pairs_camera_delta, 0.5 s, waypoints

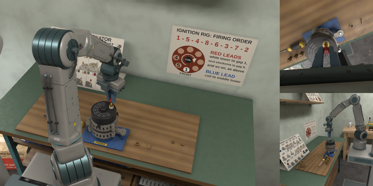R -121 26 1237, -4 74 67, 82 41 -40, 14. Base. Camera 1087, 4 -74 -67

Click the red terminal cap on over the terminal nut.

position x=-1 y=+8 z=+9 grip=-14 | base forward=+0 left=+0 turn_left=+0.0
